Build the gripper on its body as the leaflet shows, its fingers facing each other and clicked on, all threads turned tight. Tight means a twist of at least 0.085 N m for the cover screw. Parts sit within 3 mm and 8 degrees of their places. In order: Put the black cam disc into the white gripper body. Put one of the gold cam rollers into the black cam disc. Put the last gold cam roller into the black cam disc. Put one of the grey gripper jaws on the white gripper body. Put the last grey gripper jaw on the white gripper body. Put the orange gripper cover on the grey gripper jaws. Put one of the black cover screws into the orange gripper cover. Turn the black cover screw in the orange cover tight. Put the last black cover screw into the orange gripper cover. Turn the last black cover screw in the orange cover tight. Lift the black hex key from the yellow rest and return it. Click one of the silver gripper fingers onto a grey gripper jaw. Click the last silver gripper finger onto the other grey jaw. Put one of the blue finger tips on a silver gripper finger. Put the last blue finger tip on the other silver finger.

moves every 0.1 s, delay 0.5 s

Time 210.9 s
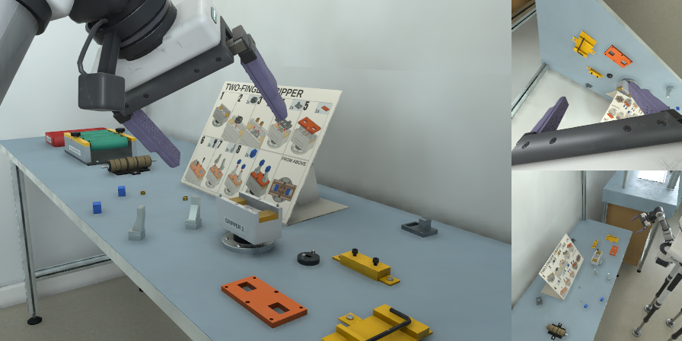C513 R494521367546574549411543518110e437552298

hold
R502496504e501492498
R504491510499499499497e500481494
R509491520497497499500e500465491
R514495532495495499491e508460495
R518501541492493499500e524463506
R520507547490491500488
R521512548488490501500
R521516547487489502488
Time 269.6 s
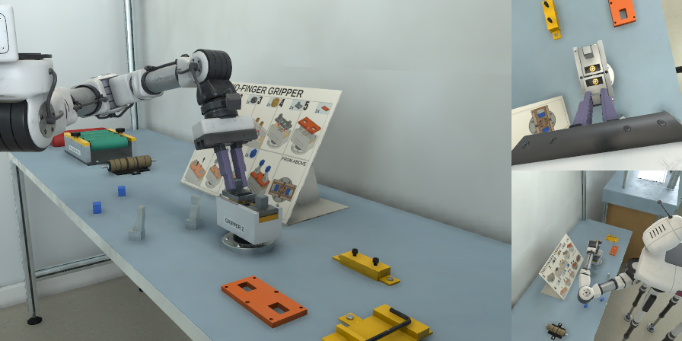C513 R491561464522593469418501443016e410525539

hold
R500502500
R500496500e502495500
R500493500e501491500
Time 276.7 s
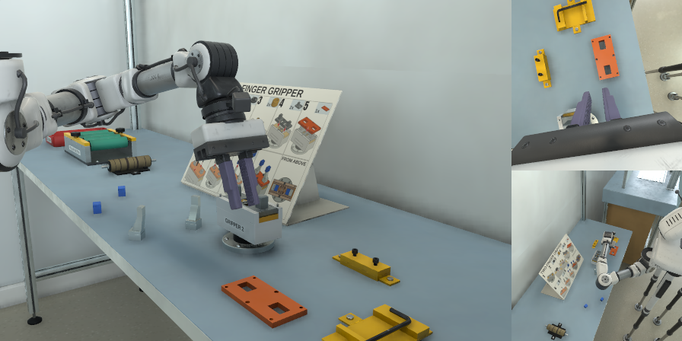C513 R497558424523592468419500442022e415524503

B482466500
B484470500
B487474500
B489479500
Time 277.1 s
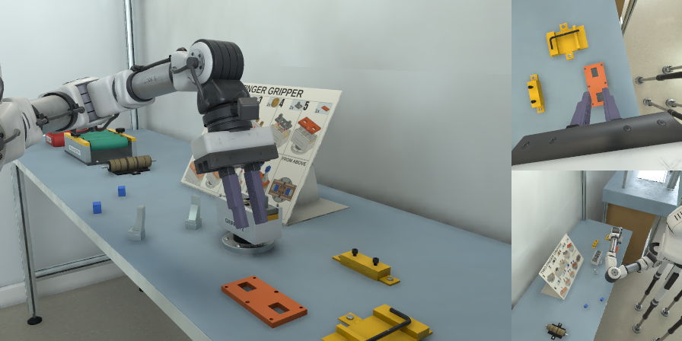C513 R499558406523592468419500442022e418524482

B492484500
B495490500
hold
hold
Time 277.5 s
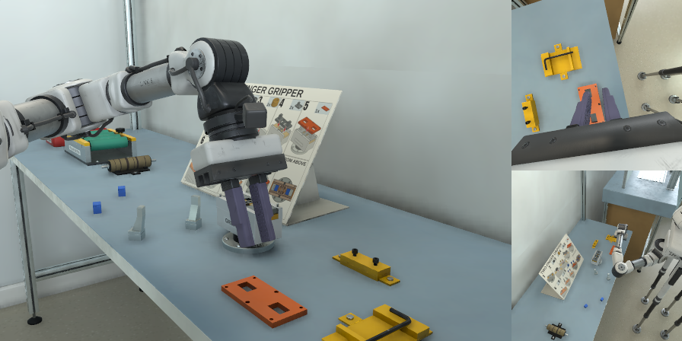C513 R502558388523592468418500442022e420524466

hold
hold
hold
R500497508503500500504
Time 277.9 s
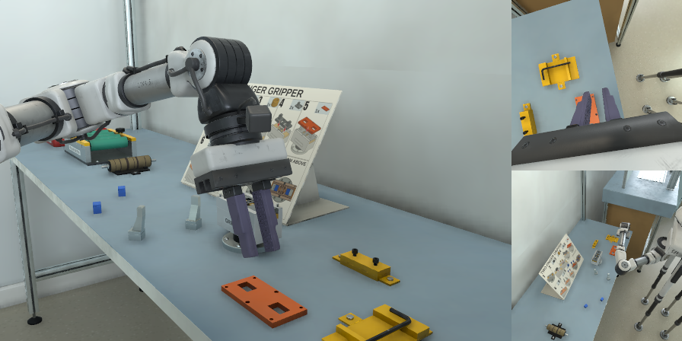C513 R503558382523592468418500442022e421524458

R501495518507499501532
R502503531515498502500
R502515540521498504540
R500528540519499509540e506479497
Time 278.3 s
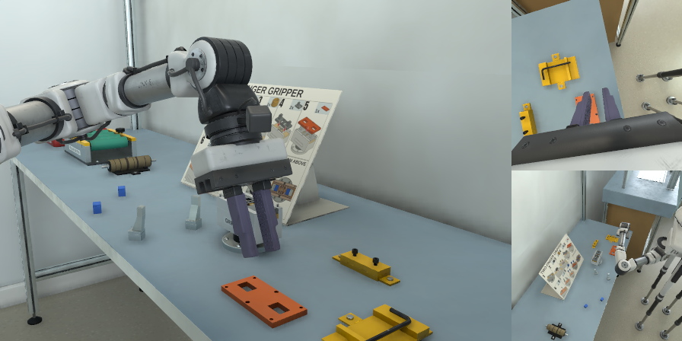C513 R503558382523592468418500442022e421524458

R498535534514499513530e512488497
R498536523508500514500e516496497
R498531513505500512500
R498521505502500507500
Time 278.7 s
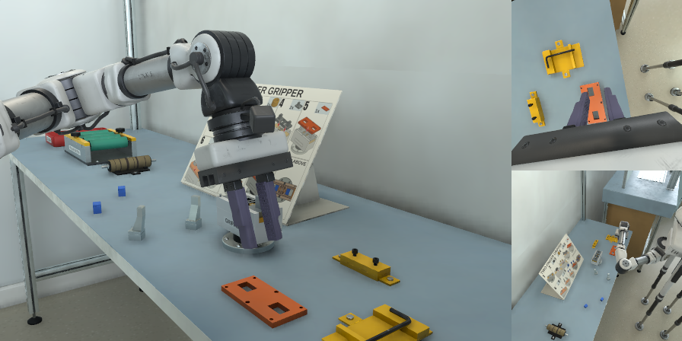C513 R503558391521596482419507441035e421519458

R499511501
R500505500
hold
R500500500
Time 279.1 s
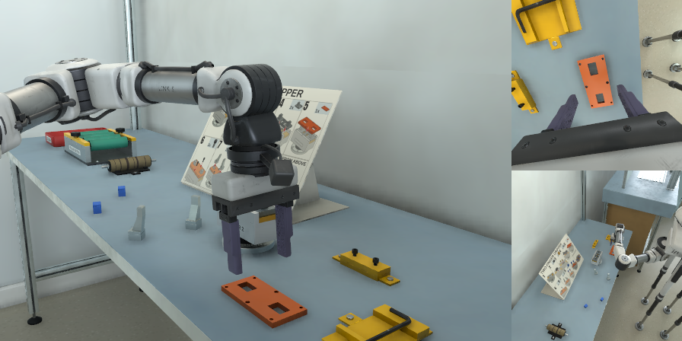C513 R503572403504600499419503442073e425514457

hold
hold
hold
R502509498
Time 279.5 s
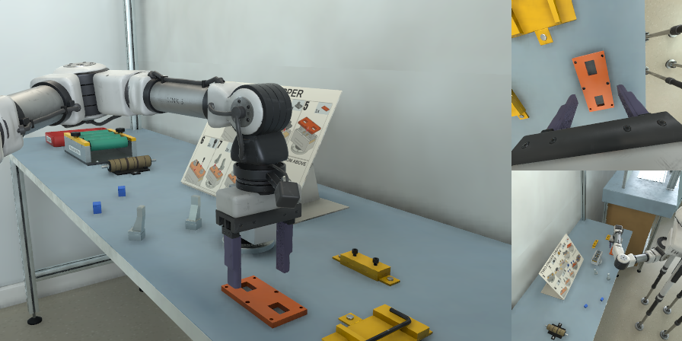C513 R502576404500600500419500442073e428516456

R503518496
R503522497500500501500
R502518498
R501511499
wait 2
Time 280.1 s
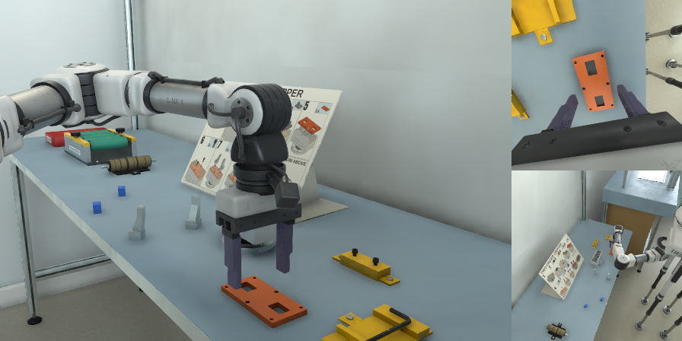C513 R502577403501600500419500442073e428516456

R500500500500500500460
R500500500500500500460
R500500500500500500460
hold
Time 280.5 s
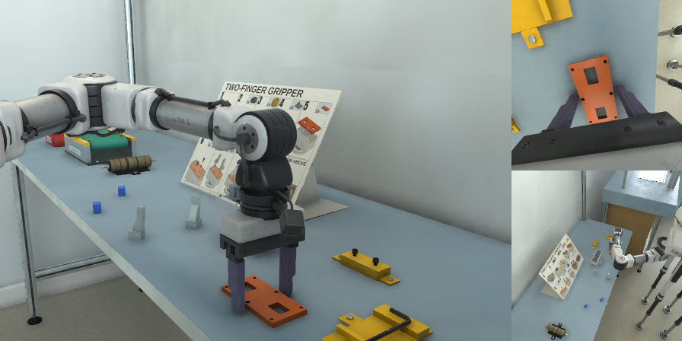C513 R503584402500600500419499442073e430520456

hold
R500500500500500500460
R500500500500500500490
R500500500500500500490
R500500500500500500490
hold
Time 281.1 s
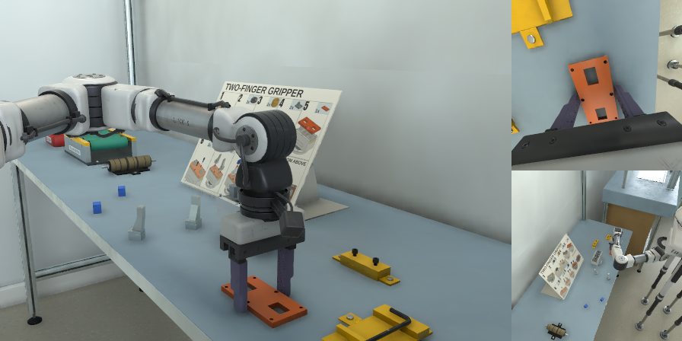C513 R503585402500600500419500442065e430521456

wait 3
R500492501
R500482502501500498500e497488499
R501470506502500495500e489483501
R501462512504500491500e481479501
R501458522506500487500e468480503
R500459532508500485500e461483502
R500463540509500486500e458489502
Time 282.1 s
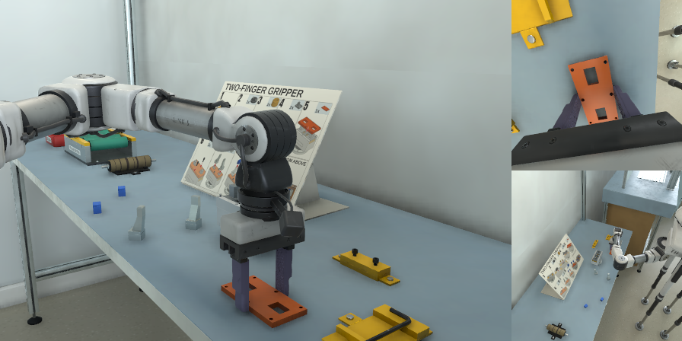C513 R503584403500600500419500442059e430520456

R499469545509500489500e461492500
R497475548506500496500e468493499
R494480550502499503500e478493498
R492485550497499510500e489496499
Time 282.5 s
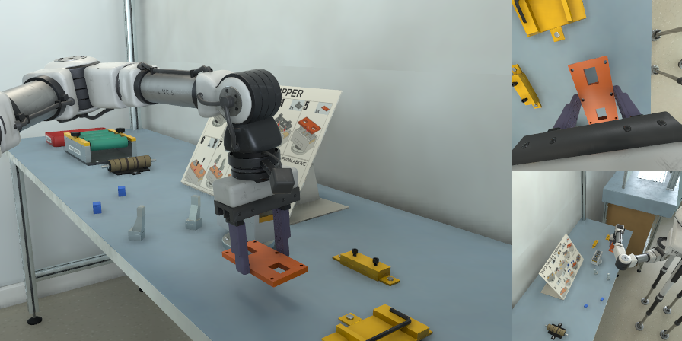C513 R504570408511599505419512442059e422512457

R491490549493499514500e501496499
R492496547490500515500e506498500
R492502543490500513500
R494507534493500509500
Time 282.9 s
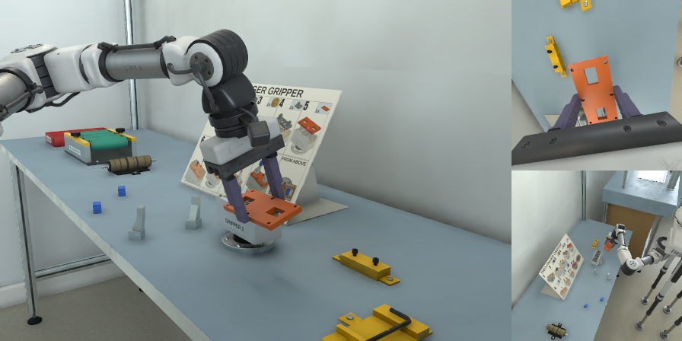C513 R503557425526595516422530445059e407509457

R496511523496500505500
R498510512499500502500
R499507505
R500503501
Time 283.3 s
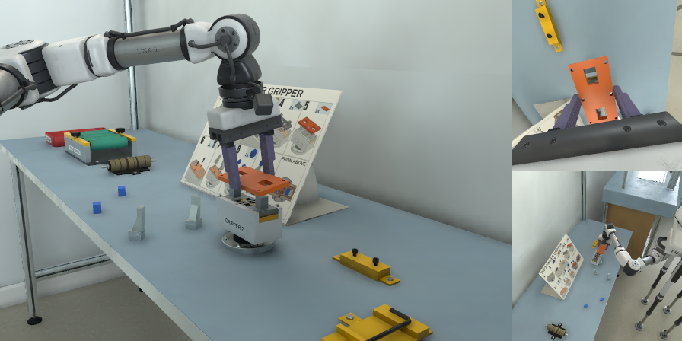C513 R499552445509599507419512442059e405507456

hold
R500500500
hold
hold
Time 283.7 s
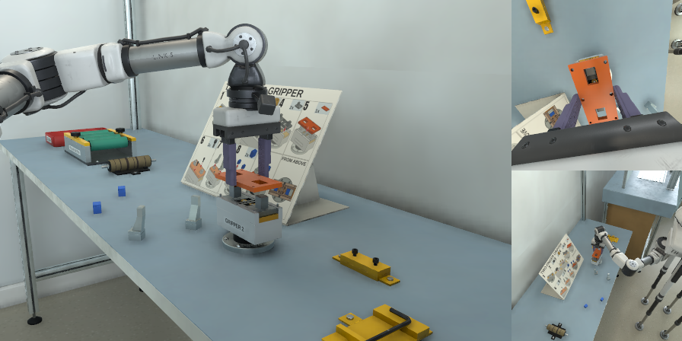C513 R497556456500600500419500442059e407510457

R501504500500500501500
R501508500
R501510500
R500510500
R500510500
R500511500e499501500
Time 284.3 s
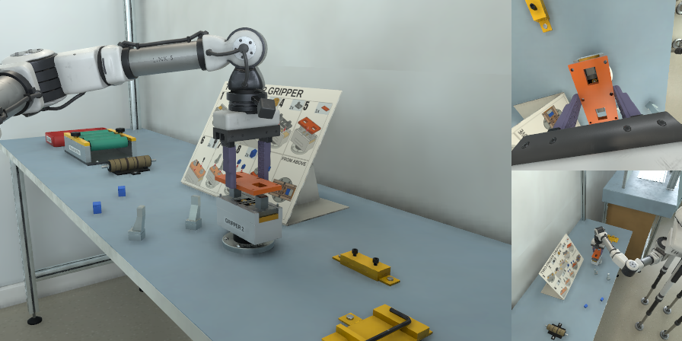C513 R497557456500600500419500442059e407511457

R500510500e499500500
R500507500e499501500
Re500502500
R500500500
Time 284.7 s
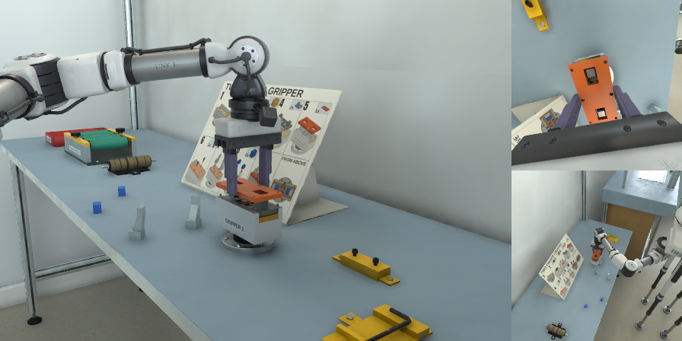C513 R498561456499600500419500442059e408513457

hold
hold
R500500500500500500510
R500500500500500500506
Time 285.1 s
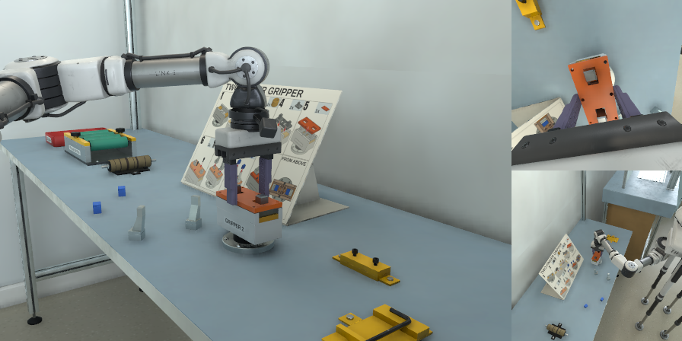C513 R498565456499600500419500442059e407514457

hold
hold
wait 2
R500498500
R501491500501498500500
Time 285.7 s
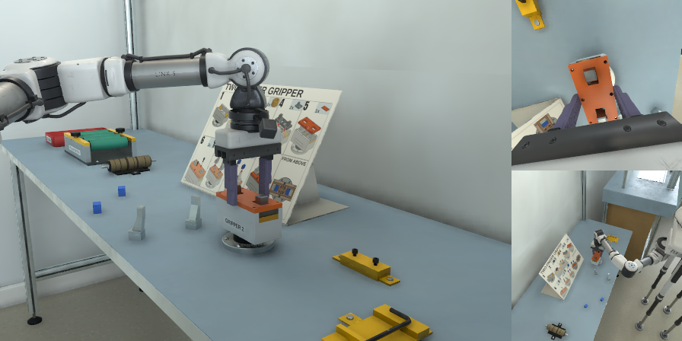C513 R498565456499600500419500442059e407514457

R504482498501494499496
R515478493503485496500
R525478489505476492492
R532483487506470488500e511487498
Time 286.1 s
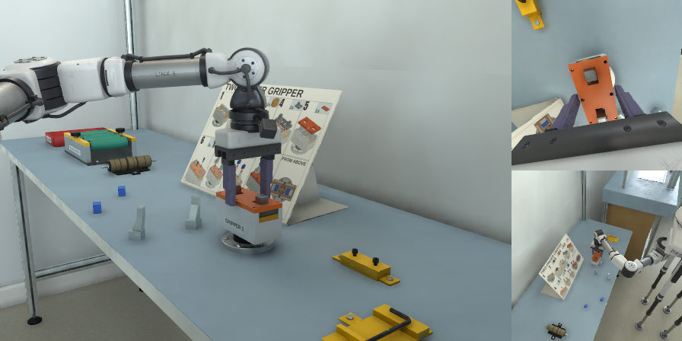C513 R498565456499600500419500442065e407514457

R533488487506468485492e510488498
R532493487504468484500e510492498
R531496486501468484492e511498499
R529499487497467484500e513500499
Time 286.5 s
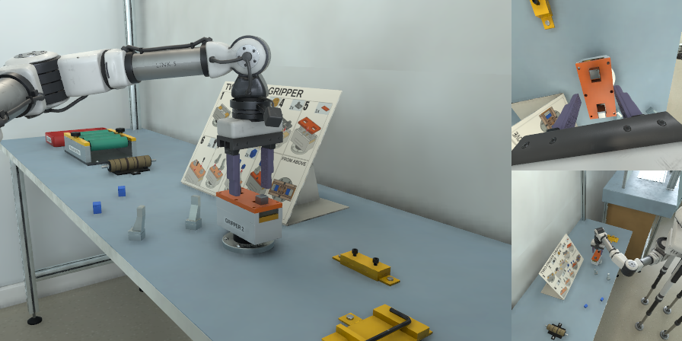C513 R500559455502600502425503434061e409511457

R529500486495467485493e516501499
R528503486492466489500e522502498
R527505485489466493496e528504497
R525508486486466497500e530505496
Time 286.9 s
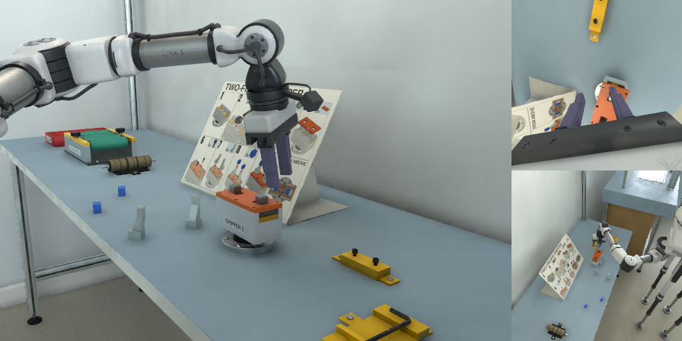C513 R513553450517598514462520410045e414506456

R523511485485467500500e534506494
R522515486486467504500e539506491
R520518486487468508500e541508489
R518523487488468510500e539511488
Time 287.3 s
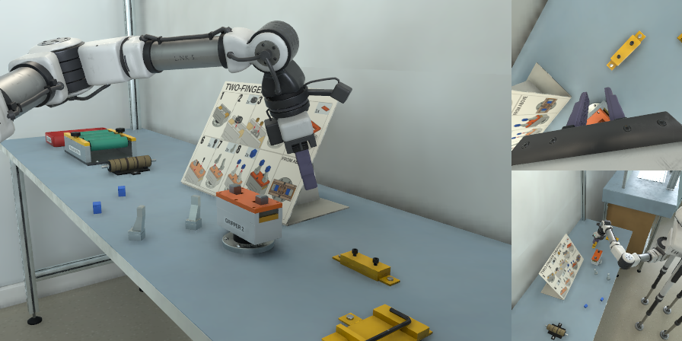C513 R525553444528594519511517402030e421506456

R514527488489469510500e536513488
R510529492492473509500e527513490
R506527495495479506500
R503520498498487503500
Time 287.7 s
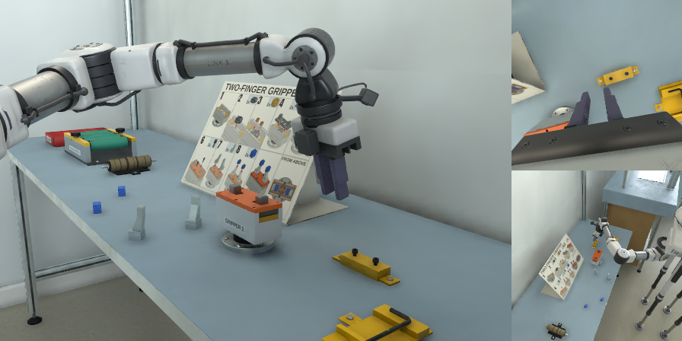C513 R534557439522597513551500414026e435509453

R501511499499493501500
R500505500
hold
hold
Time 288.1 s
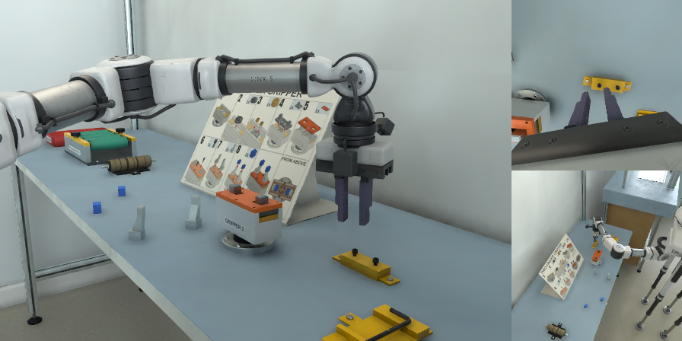C513 R541568434503600502585498448026e450513449

hold
R500505499
R500511498
R500514499
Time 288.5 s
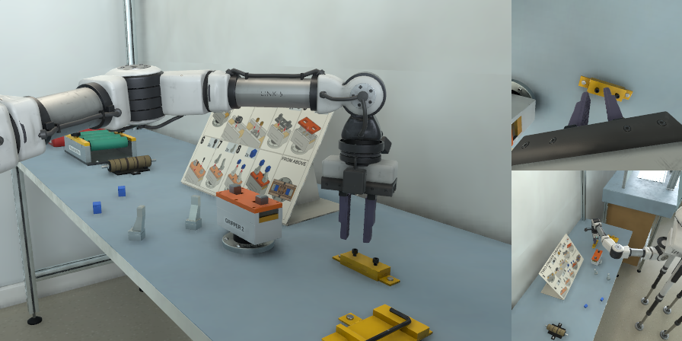C513 R542574433500600500592500460026e452517448

R500512500
R500507500
hold
hold
R500499500501500500474
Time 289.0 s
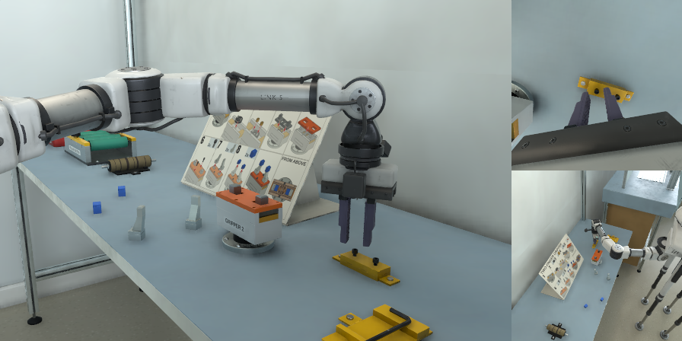C513 R542576433500600500592500460026e452518448

hold
R500500500
hold
hold
hold
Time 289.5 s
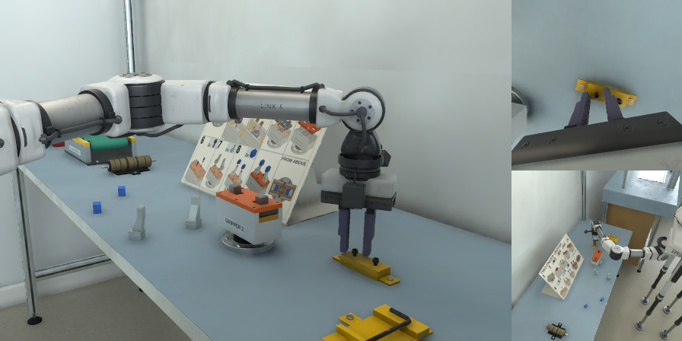C513 R542579433500600500591500460026e452520449

hold
hold
hold
hold
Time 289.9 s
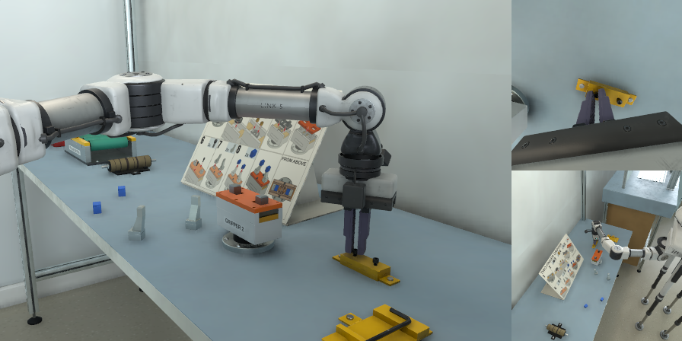C513 R542579433500600501591500460009e452519449

R500501501
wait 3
R500494500
R499485500500499500500e497490500
R498474502501493497500e492483502
R496467505502487494500e484481505
R491465510504480489500e471481510
R486467514505476485500e460481513
R482472518505473483500e456484513
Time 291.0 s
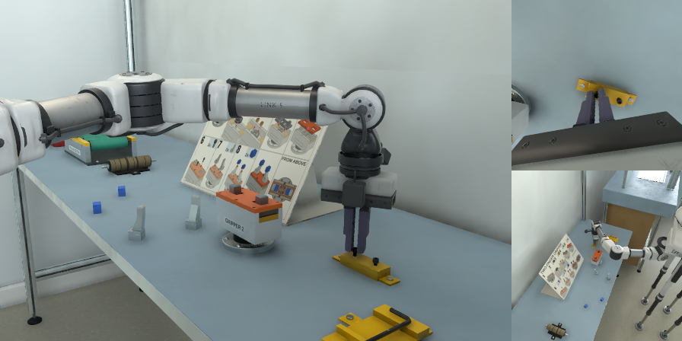C513 R542578433500600500592500460008e452519449

R480476519503472483500e455487511
R477481520500471486500e457491509
R474483521498470489500e462492506
R471487521494469495500e471493503
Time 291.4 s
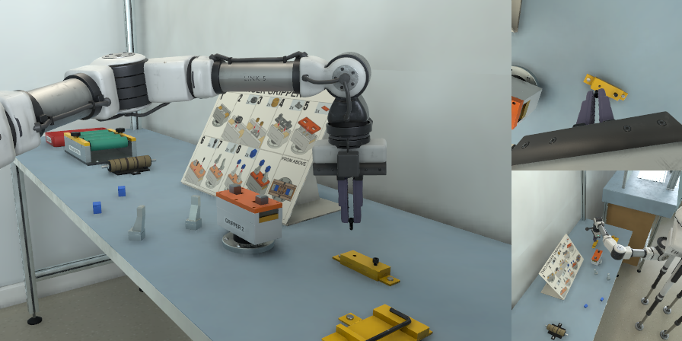C513 R539565436511599506597491480008e446512450

R469491521490469501500e477496502
R468494520487470506500e486495500
R467497519487472509500
R466500519487473511500
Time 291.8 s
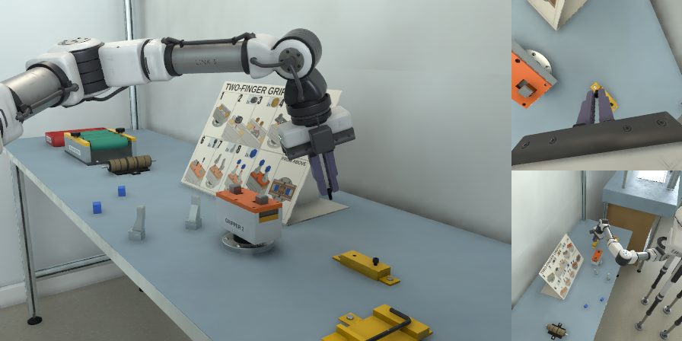C513 R530555444528595517593469518008e428506455

R466504519487475512500
R471509517490480510500
R479512513494485506500
R488511507498491503500e494502501
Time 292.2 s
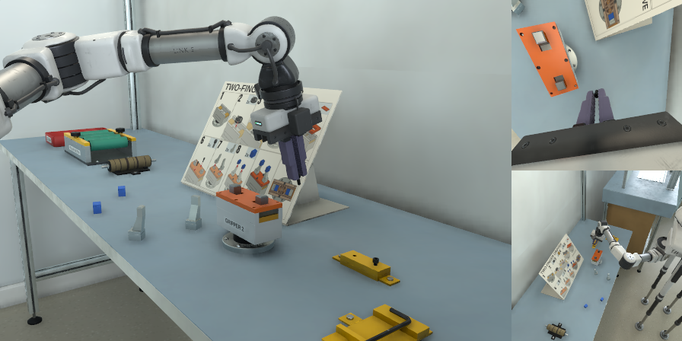C513 R519552451521597515579474555008e417504455

R495508503499496501500e497499500
Re500499500
R500502500
R500500500500500500500
